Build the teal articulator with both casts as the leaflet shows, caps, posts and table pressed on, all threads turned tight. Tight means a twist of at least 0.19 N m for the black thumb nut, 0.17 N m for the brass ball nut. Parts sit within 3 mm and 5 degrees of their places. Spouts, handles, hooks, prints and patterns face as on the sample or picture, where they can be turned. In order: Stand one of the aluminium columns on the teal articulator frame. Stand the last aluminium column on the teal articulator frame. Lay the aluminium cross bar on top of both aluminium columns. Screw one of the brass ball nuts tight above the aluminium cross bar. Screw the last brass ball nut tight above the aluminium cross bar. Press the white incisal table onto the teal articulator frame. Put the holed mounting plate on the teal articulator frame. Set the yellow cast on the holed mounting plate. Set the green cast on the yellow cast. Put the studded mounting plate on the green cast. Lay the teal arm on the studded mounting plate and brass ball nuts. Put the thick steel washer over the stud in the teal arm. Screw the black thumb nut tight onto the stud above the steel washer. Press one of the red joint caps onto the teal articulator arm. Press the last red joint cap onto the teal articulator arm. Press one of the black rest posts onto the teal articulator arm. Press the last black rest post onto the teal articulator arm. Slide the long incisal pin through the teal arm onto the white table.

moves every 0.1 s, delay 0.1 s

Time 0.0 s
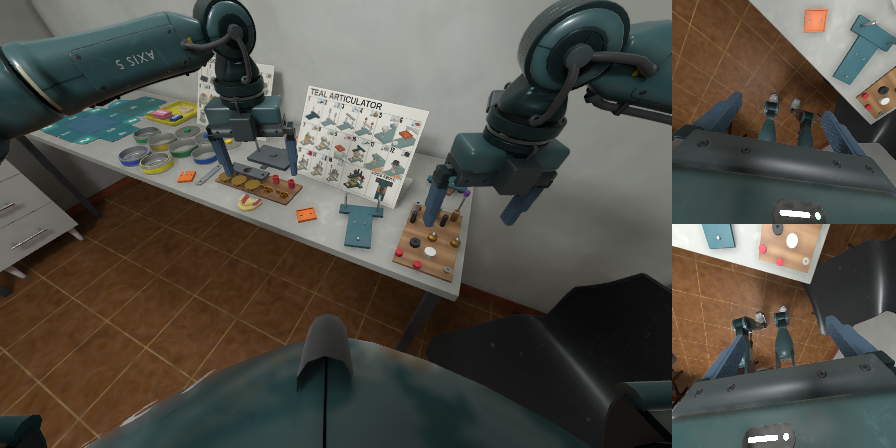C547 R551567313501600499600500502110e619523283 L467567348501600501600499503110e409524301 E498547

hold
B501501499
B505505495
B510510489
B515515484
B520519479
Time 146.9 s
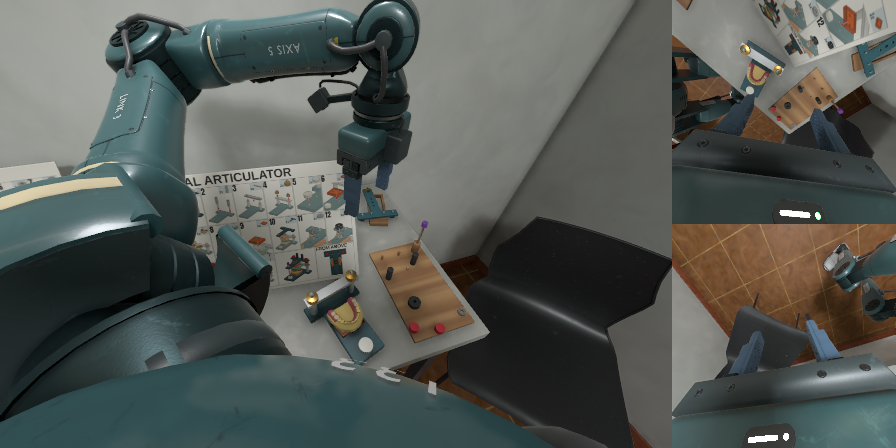C544 R622599223499600499400499491060e610543150 L518562330500600501564499577079e446519346 E545544

hold
hold
hold
hold
L490500521500492500483
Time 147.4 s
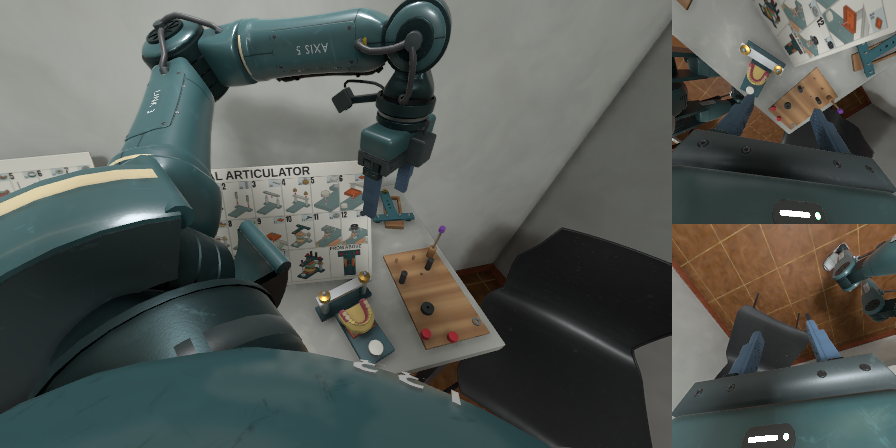C544 R622599218499600499400499495060e606543145 L523562329500600501568499574079e451519349 E548544

L479500542500484500500
L473501552500480500500
L473501551500481500500
L474500551500481500500
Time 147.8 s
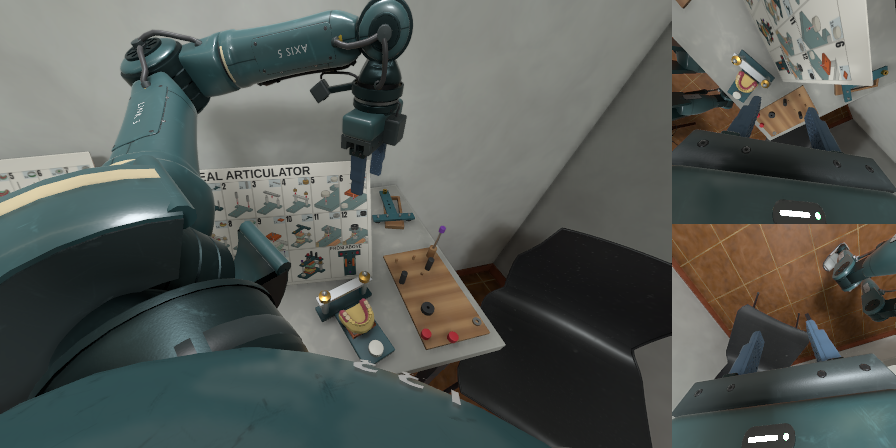C544 R622599218499600499400499495060e607543145 L515562345500600501550499586062e443523347 E548544

L474500552500480500500
L475501552501481500500
L474501552501480500500e491502496
L475500551501481500500
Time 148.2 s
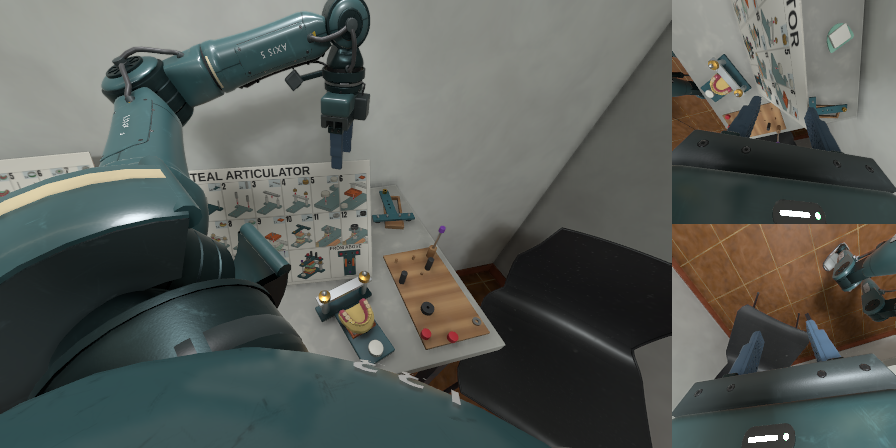C544 R622599218499600499400499495060e606543145 L504562367500600500524499597062e435528345 E548544

L474499552501481500500
L475501551500481500500
L476502550500480500500
L479507544501481501500
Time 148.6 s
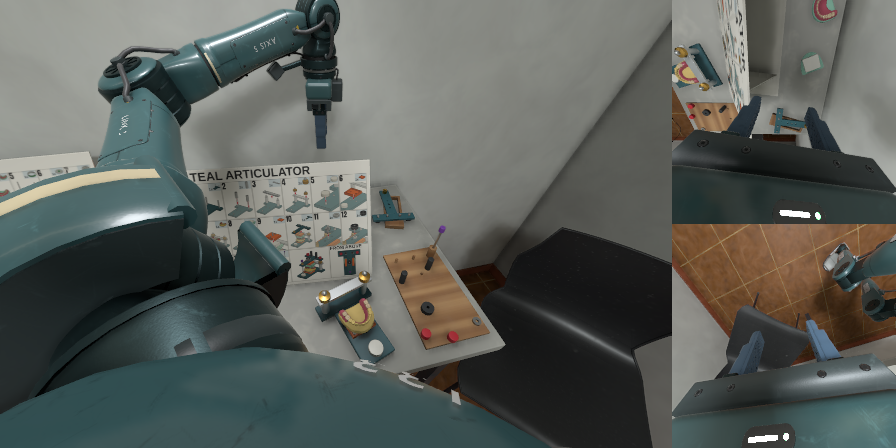C544 R622599218499600499400499495060e606543145 L493562388501600500496500600062e434528345 E548544

L482516537501482501500
L488528526501483500500
L493538516501484500500
L497546507501486500500
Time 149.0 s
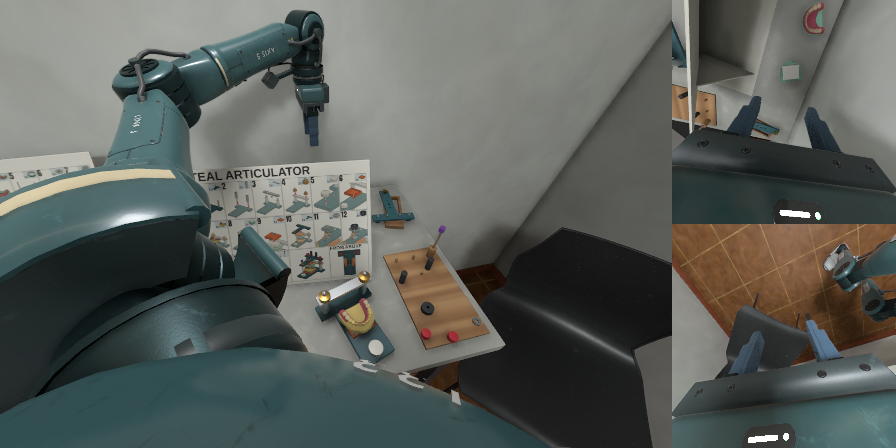C544 R622599218499600499400499495060e606543145 L486571402500600500470500595062e437529346 E548544

L499549502501488500500e496508499
L500551500501490500500
L500549499500492499500
L500549499
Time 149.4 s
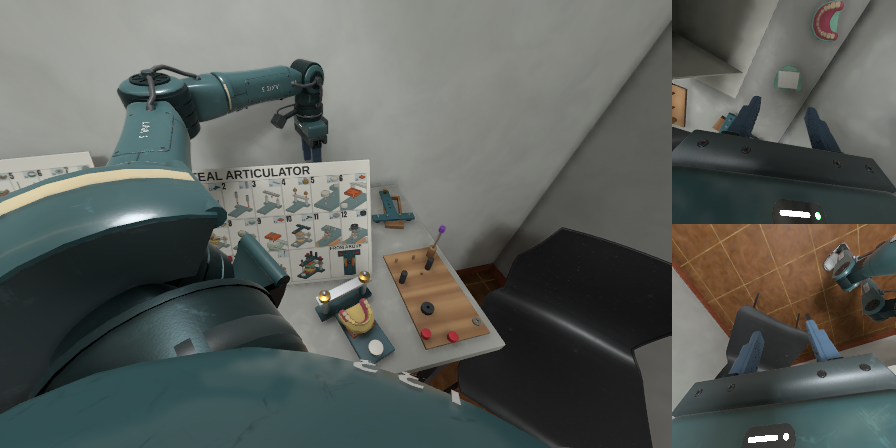C544 R622599218499600499400499495060e606543145 L486592403500600501455499589062e436533346 E548544

L500548499
L500547500500500500500
L500543500
L500527500
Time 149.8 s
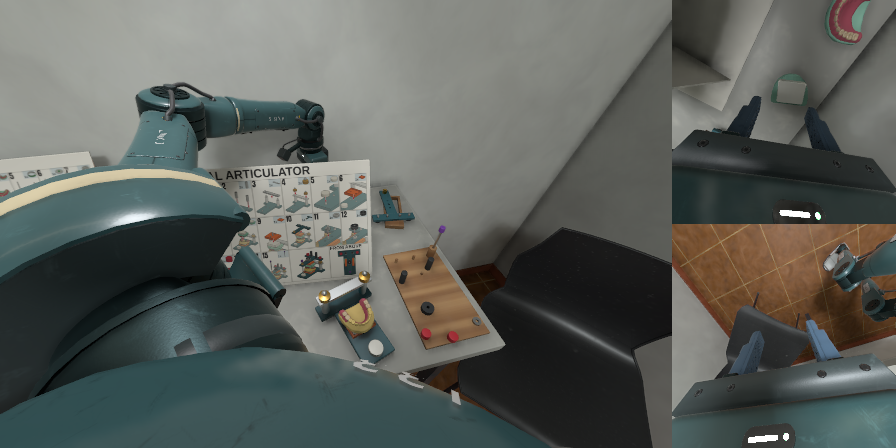C544 R622599218499600499400499495060e606543145 L486612403500600500452500588062e438537347 E548544

L500510500
hold
hold
L497501504501495500500
L494502508501490500500
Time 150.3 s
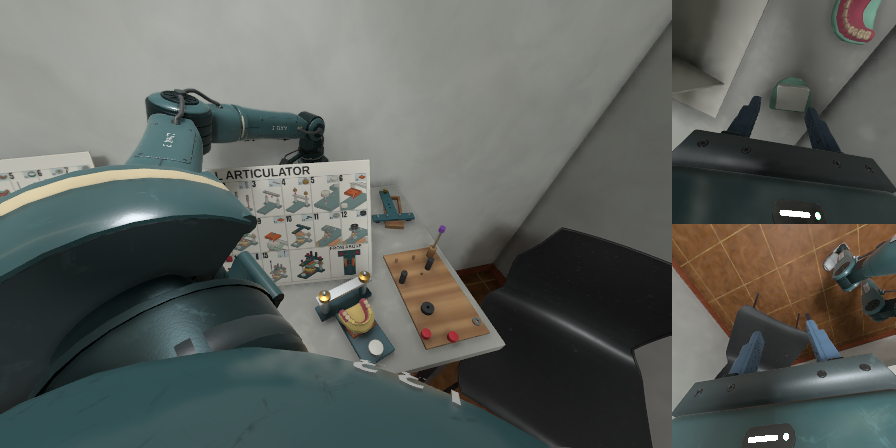C544 R622599218499600499400499495060e606543145 L486616403500600500453500588062e439539348 E548544

L495508507500492500500
L498514503
L500518501500499500500
L499518500
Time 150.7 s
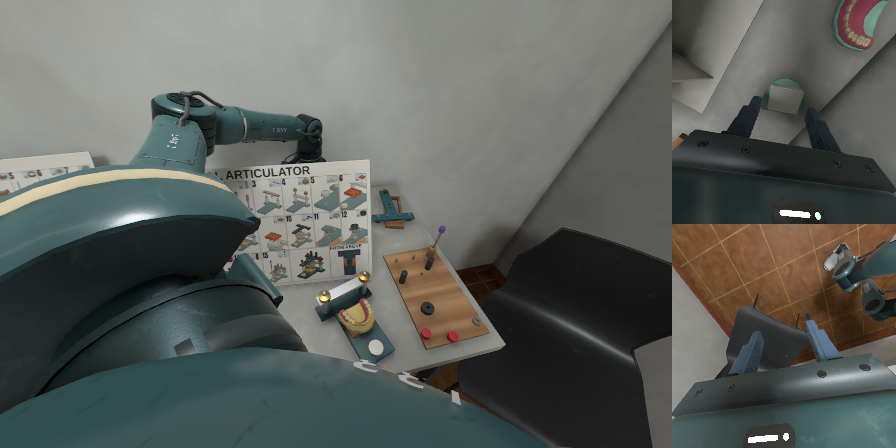C544 R622599218499600499400499495060e606543145 L484620406500600501444500583062e441540348 E548544

L500514500
L500510500
L500506500
L500502500
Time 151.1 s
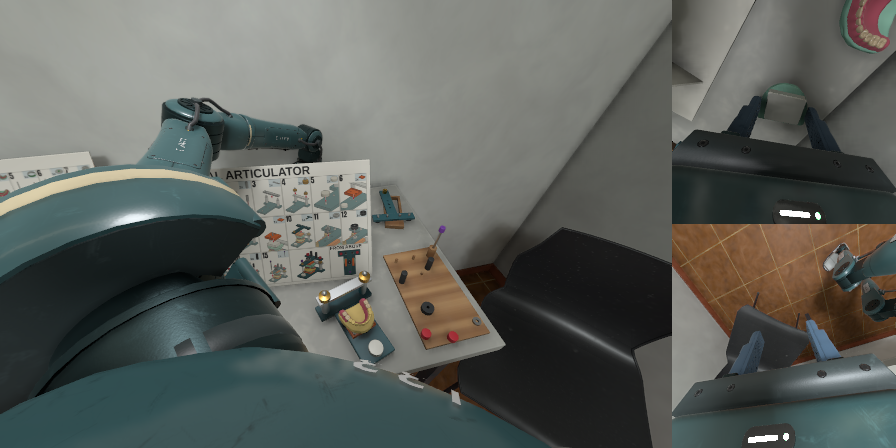C544 R622599218499600499400499495060e606543145 L484626406500600501444500583062e443542349 E548544

hold
L500499500500500500460
L500500500500500500460
L500500500500500500460
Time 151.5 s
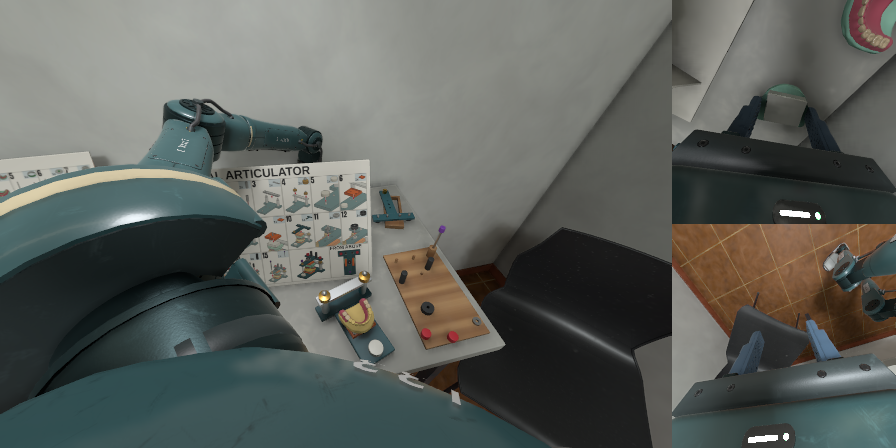C544 R622599218499600499400499495060e606543145 L484626406500600501444500583057e443543349 E548544

L500500500500500500460
L500498500500500500490
L500488500500500500490
L500475500500500500490
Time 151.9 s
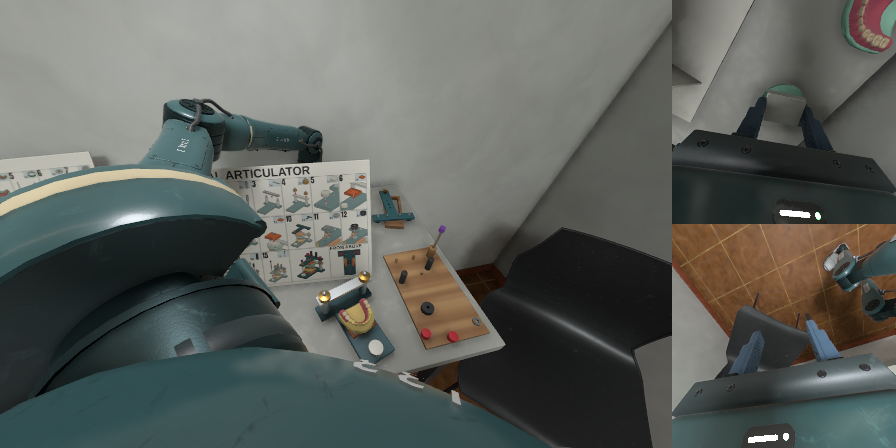C544 R622599218499600499400499495060e606543145 L484626406500600501444500583048e443543349 E548544

L501461500e490486497
L501453500e489485496
L500448500e491486496
L500447500e492489496
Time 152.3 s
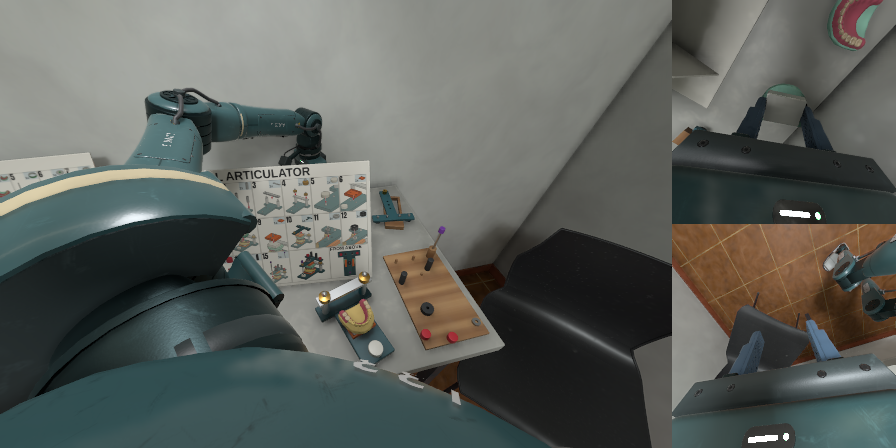C544 R622600218499600499400499495060e606543145 L484612406501600501444499583048e439539347 E548544

L500445500e495488497
L501446500e499488499
L501446501e502488500
L501445501e504487500
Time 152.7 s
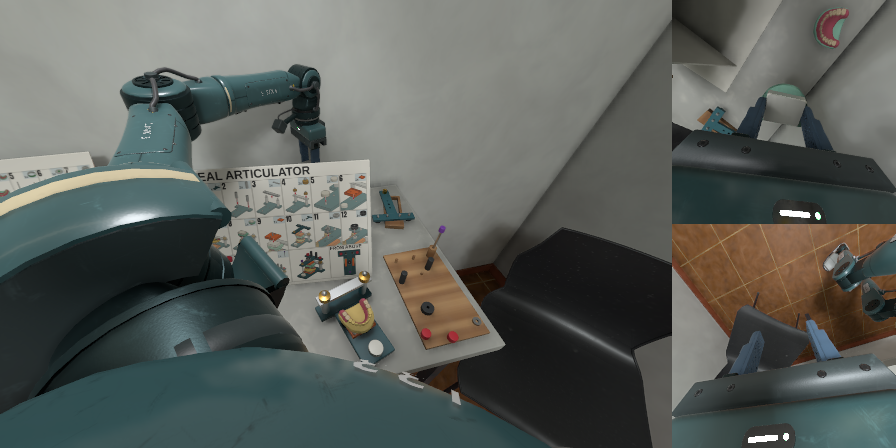C544 R622599218499600499400499495060e606543145 L484589406501600501444500583048e436533346 E548544

L501446499e506484500
L503446496e508483501
L506452491500499500500
L511462484500498500500
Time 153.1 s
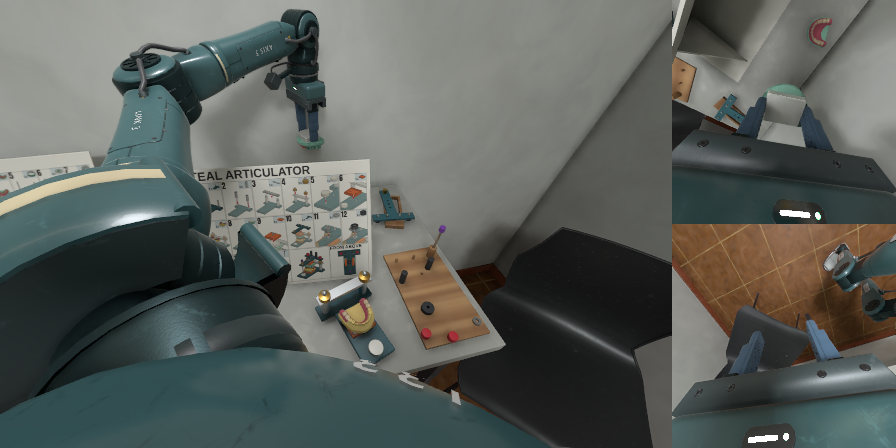C544 R622599218499600499400499495060e606543145 L485566405501600501444500583048e438527346 E548544

L518477472500496501500
L526489462500494501500
L529497456500492500500
L530500455500492499500
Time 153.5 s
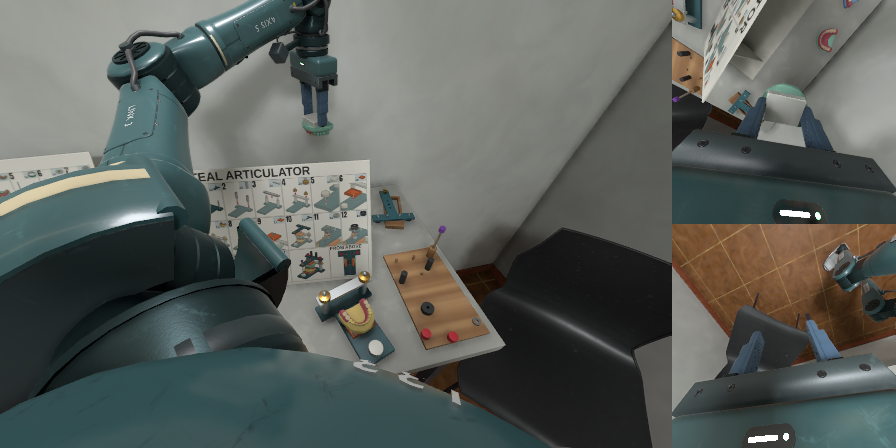C544 R622599218499600499400499495060e606543145 L492555394500600501440499580048e438524346 E548544

L530501454499492499500
L530501454499492500500
L531503454499492500500e508494502
L531506454500492500500e510491502
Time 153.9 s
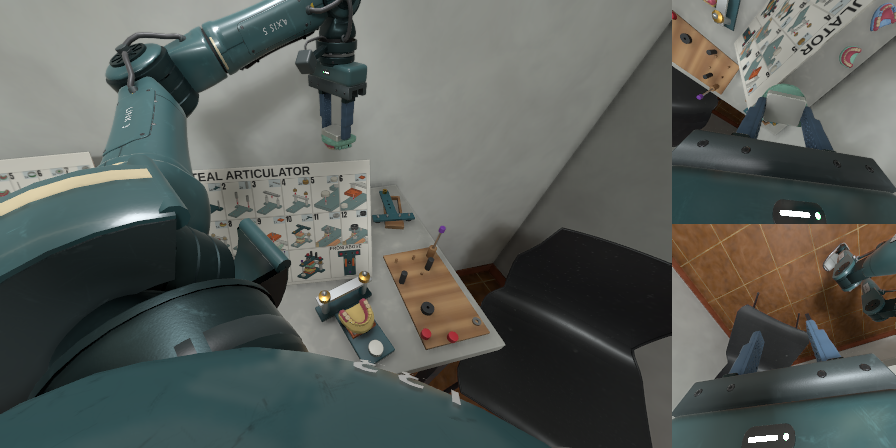C544 R622599218499600499400499495060e606543145 L504555375500600501431499572048e438524346 E548544

L529509455500493500500
L528513455499493500500
L528517457499494499500
L529519457500494499500
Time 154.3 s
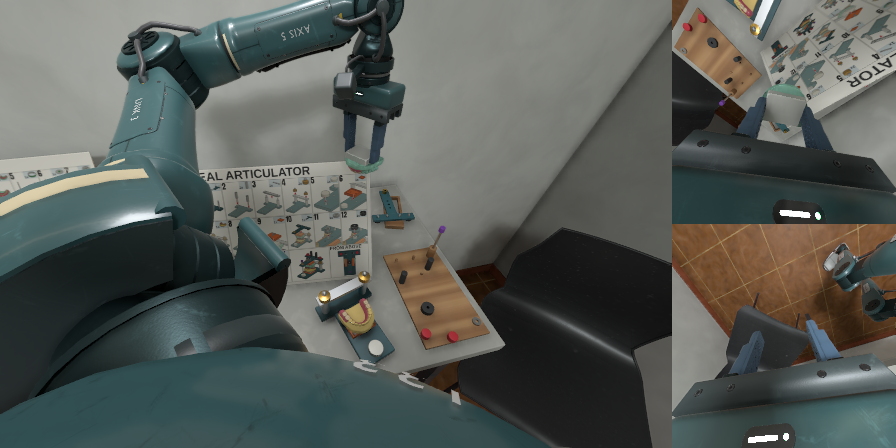C544 R622599218499600499400499495060e606543145 L516558356499600502423499564048e443521347 E548544

L528519458500494499500
L528519457499494500500e529492504
L528519458499494500500e533491503
L526517460500494500500e535492502
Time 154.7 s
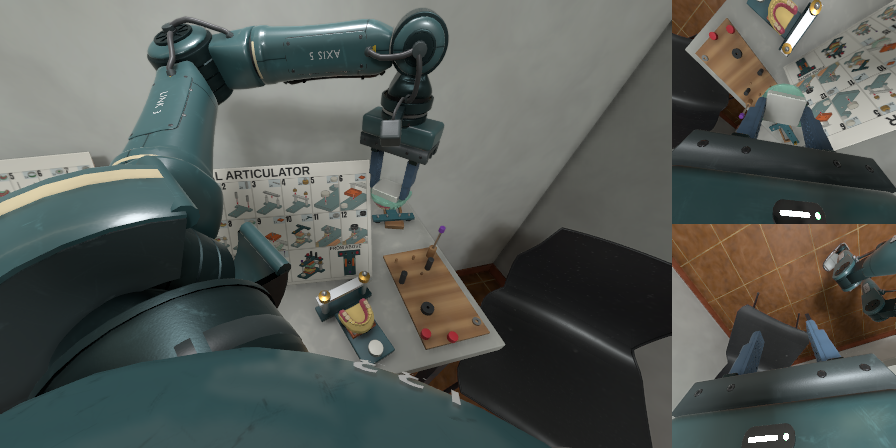C544 R622599218499600499400499495060e606543145 L528566338500600501418499557048e454519349 E548544

L516511475
L506504490
hold
hold
